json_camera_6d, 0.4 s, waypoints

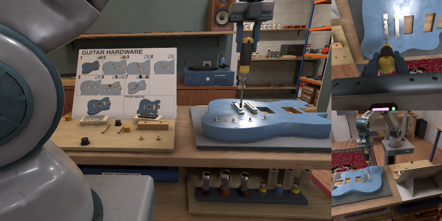R 239 -185 587, 2 95 31, 100 0 -7, 31. Camera 1134, -2 -95 -31
{"arm": {"position": [0.239, -0.185, 0.587], "rotation": [0.066, -0.308, 0.949, 0.998, 0.003, -0.068], "gripper": 0.031}}

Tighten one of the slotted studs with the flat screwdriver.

{"arm": {"position": [0.241, -0.181, 0.589], "rotation": [0.112, -0.308, 0.945, 0.993, 0.016, -0.113], "gripper": 0.022}}
